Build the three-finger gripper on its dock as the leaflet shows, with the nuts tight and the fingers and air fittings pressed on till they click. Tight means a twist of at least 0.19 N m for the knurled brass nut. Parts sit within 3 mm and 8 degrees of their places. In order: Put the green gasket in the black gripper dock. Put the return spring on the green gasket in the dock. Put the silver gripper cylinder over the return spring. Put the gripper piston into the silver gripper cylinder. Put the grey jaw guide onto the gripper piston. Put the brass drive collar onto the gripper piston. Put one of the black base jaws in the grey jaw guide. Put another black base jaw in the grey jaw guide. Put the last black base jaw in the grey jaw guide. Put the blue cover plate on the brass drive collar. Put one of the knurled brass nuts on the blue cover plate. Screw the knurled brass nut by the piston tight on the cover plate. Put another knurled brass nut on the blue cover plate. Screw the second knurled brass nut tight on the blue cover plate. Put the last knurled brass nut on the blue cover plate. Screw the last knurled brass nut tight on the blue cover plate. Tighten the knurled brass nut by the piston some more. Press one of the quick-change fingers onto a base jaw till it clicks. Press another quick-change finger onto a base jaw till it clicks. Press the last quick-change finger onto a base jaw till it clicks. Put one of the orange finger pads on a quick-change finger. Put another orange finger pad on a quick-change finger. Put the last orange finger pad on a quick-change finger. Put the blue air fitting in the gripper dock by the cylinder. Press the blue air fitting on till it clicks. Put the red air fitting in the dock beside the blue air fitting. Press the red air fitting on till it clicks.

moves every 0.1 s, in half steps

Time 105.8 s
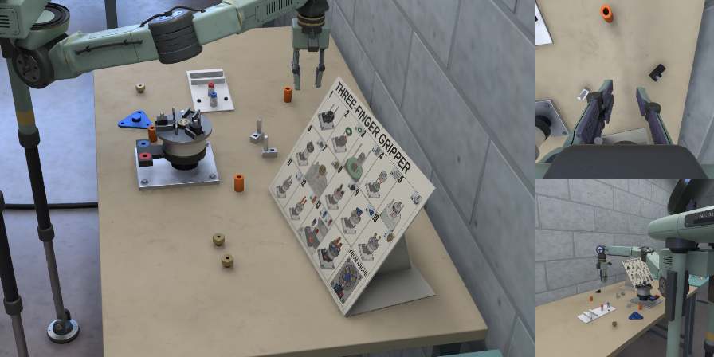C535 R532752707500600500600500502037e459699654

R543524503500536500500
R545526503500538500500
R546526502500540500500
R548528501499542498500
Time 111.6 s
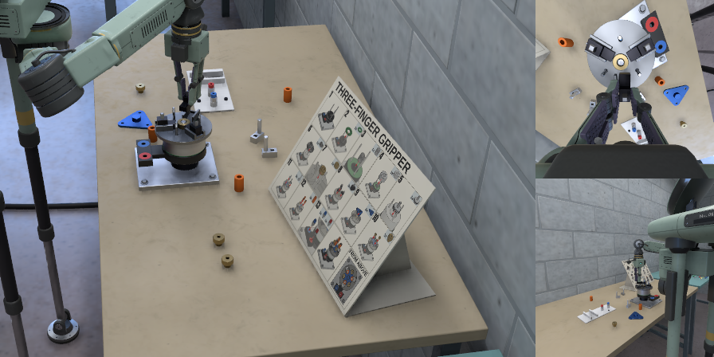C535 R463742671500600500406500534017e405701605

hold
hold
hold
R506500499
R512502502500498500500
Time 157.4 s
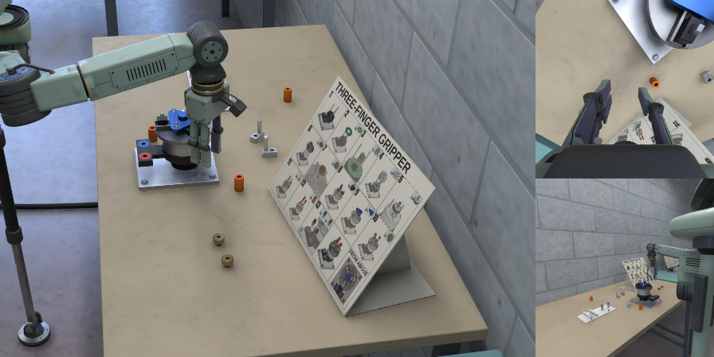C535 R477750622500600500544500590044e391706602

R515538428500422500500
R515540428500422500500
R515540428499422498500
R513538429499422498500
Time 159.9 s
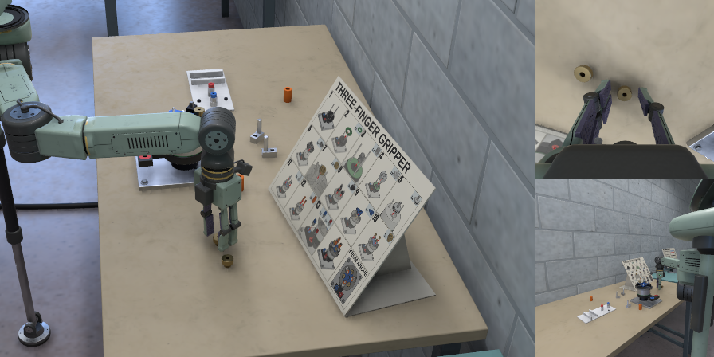C535 R483777591500600500428500569043e394724600

R500500500
hold
hold
hold
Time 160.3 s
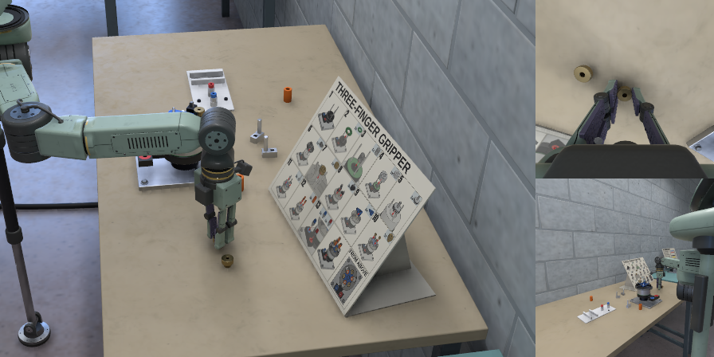C535 R483777591500600500428500569023e394724600

hold
hold
R500500500500500500490
hold
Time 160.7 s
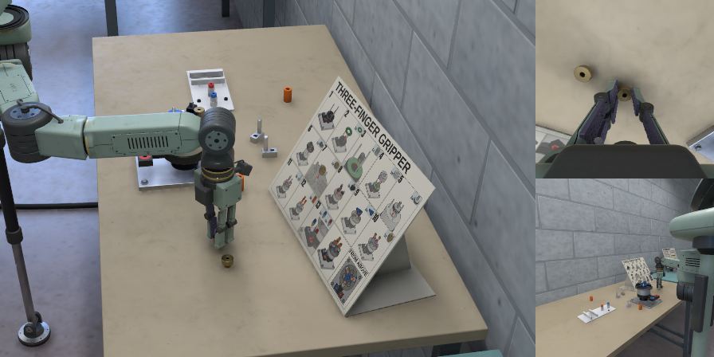C535 R483777591500600500428500569022e394724600

hold
hold
hold
R500482500500498500500
R500460500500490500500
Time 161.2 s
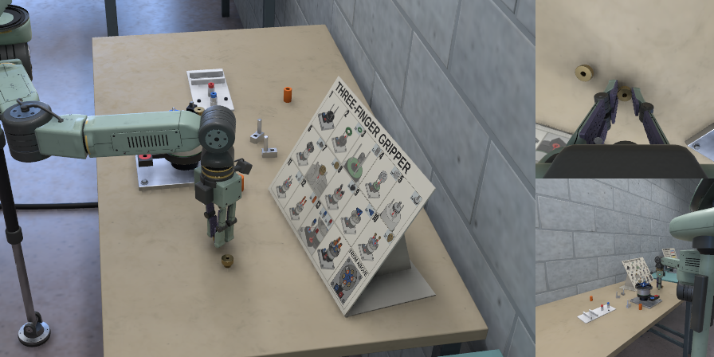C535 R483775591500600500427500569022e394724600

R500440504500470500500
R496432510500450500500
R487434531500434500500
R478440551500426500500
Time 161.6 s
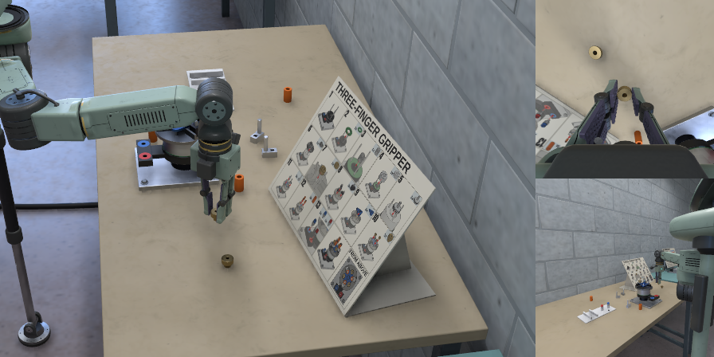C535 R481762596500600499407500537022e393717600

R471450565500426500500e476472495
R469456570501426502500e473462498
R469464574501424502500e478468499
R468466577501422502500e481466502
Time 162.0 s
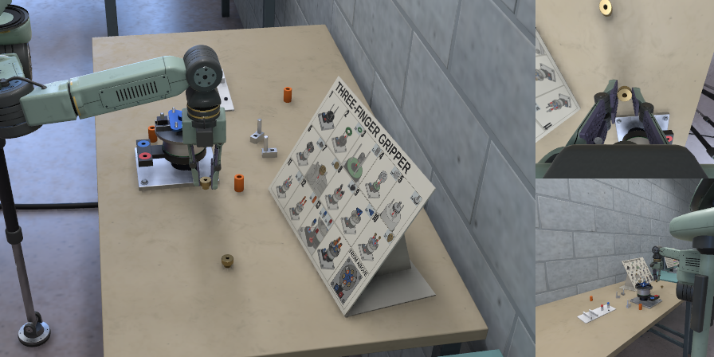C535 R475753610501600499401500483022e387711599

R469466576503426501500e480460504
R467466575503426501500
R468464577501424502500
R468466577501424502500
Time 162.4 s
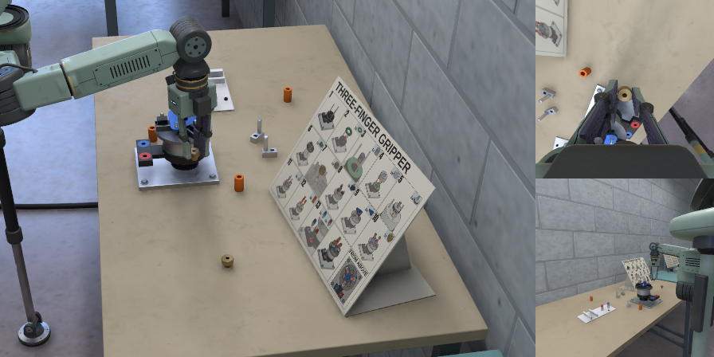C535 R468746626500600499424500436022e384705600

R469466574501426502500
R469466574501424502500e499478507
R469466574501426502500e498464512
R469468576501426502500e504474509
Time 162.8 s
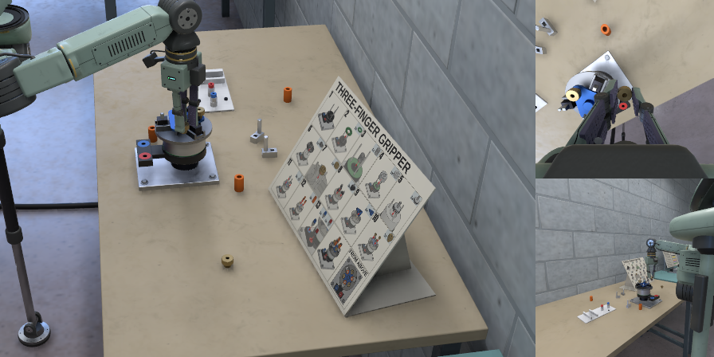C535 R462739641500600499467499406022e384701601

R472474571503432501500e511494506
R475486559503442501500
R484502539501458502500
R492512521500470500500
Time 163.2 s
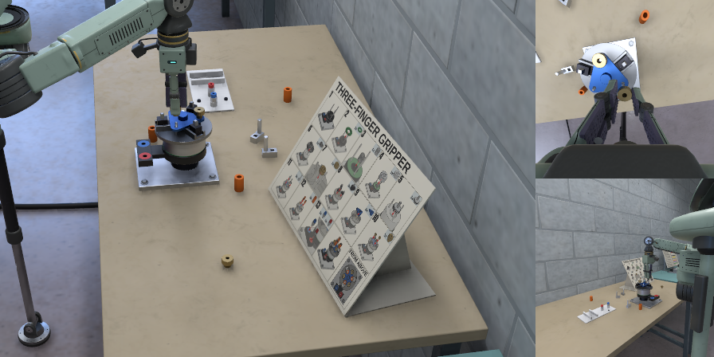C535 R457737652500600500504500400022e386701602

R497516508500484500500
R500510500502492499500
R500504500
hold
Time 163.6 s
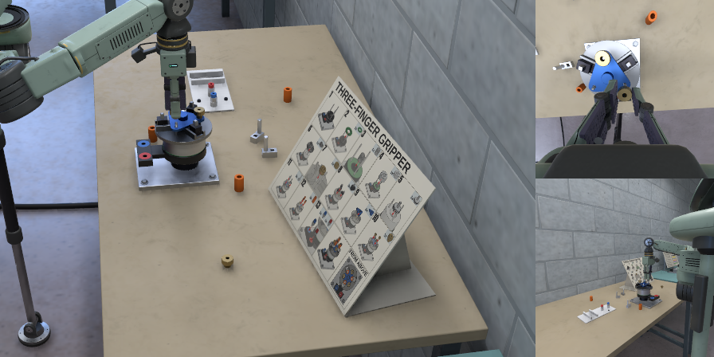C535 R457739652500600500510500400022e387703601

hold
R502504499498482501500
R502508499498466501500
R502510499500456500500
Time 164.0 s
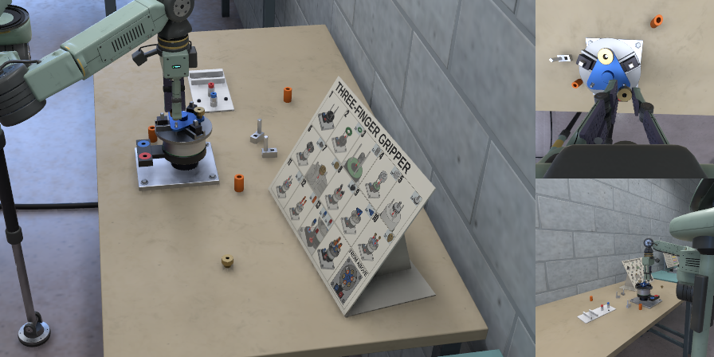C535 R457740652500600500525500403022e388705601

R500510500500460500500
R500510500500472500500e499502498
R500510500e492486501
R500510500e487480501
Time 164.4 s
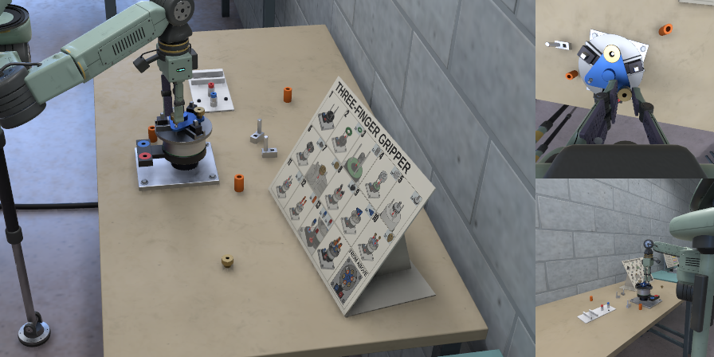C535 R458742652500600500540500409022e388706601

R500510500e490484502
R500510500
R500508500
R500504500
hold
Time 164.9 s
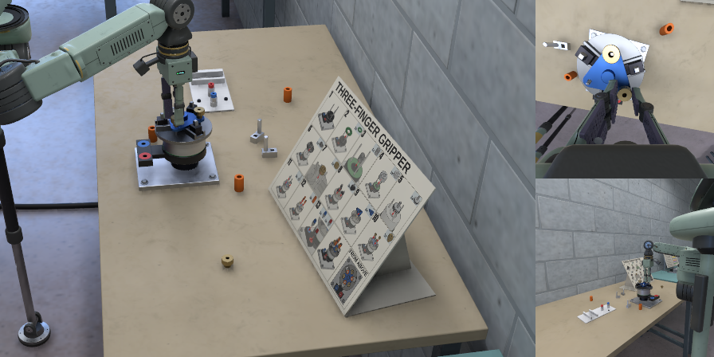C535 R458744652500600500540500408022e386704601

hold
R498504501500548500500
R498504501500598500500
R498504501500622500500e479450513
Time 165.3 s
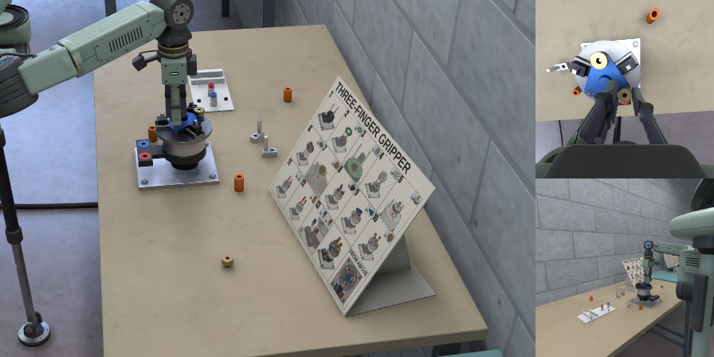C535 R458744652500600500499500400022e385701601

R498504501500626500500
R498504501500624500500e490478507
R499504503500624500500e499504498
R499504503502624499500e502504499
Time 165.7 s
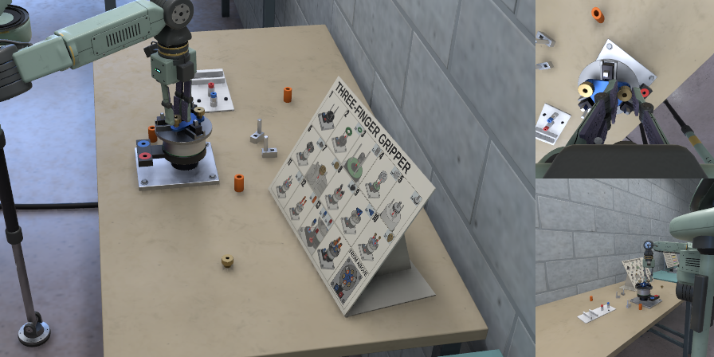C535 R457744652500600499423500436022e382695603

R499504503502626499500e501506497
R499504503502626499500e496494502
R500504504502626499500e500500500
R500504504502624499500e504506498
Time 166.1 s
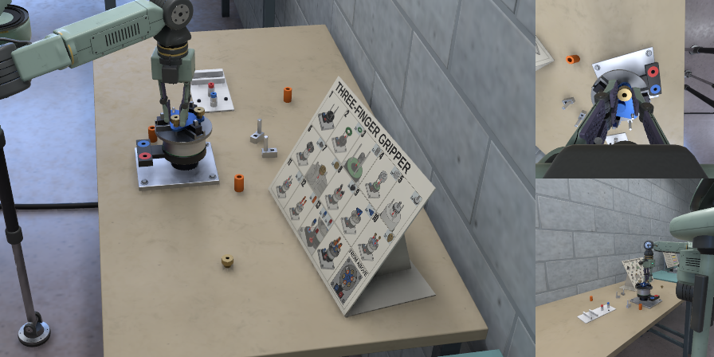C535 R457744652500600500402500519022e382694603

R502504504500624500500e504506498
R502504504500624500500e504506498
R502504504502624499500e498496501
R502504504502626499500e500500500
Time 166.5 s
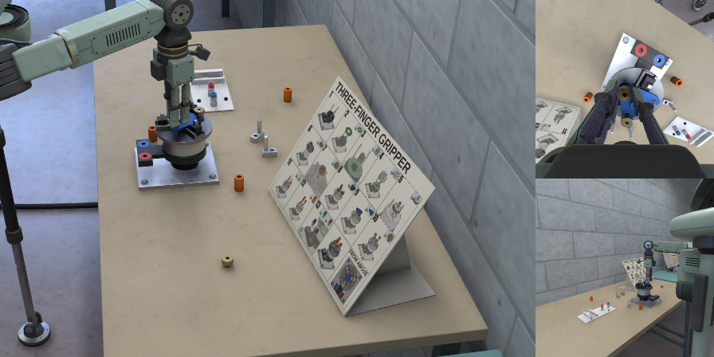C535 R457744652500600500451500587022e382695603

R502504504502626499500e500502500
R503504503500624500500e504508498
R503504503500626500500e500498500
R503504501500624500500e500498500
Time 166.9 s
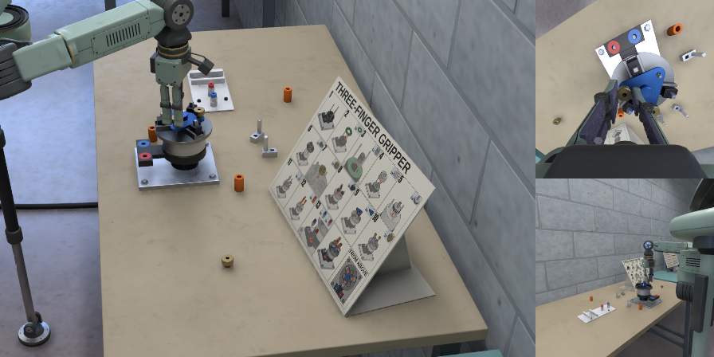C535 R457744652500600500535500594022e382695603

R503504501500624500500e502502499
R503504501500624500500e502504499
R503504501499624498500e503508497
R503504501499626498500e498498501
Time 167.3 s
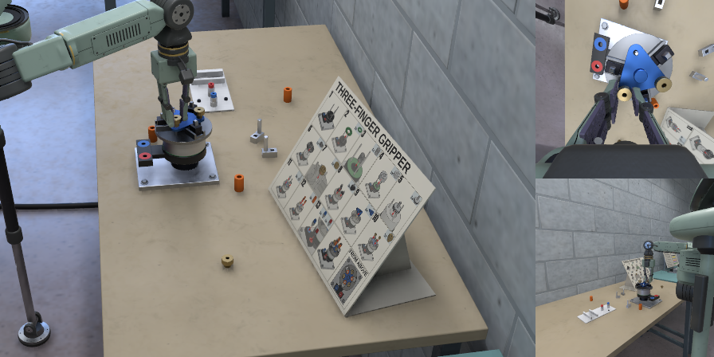C535 R457744652500600500594500534022e382695603

R503504501500626500500e500500500
R502504499500626500500e493486505
R500504500500608500510e493486505
R500504500500528500506
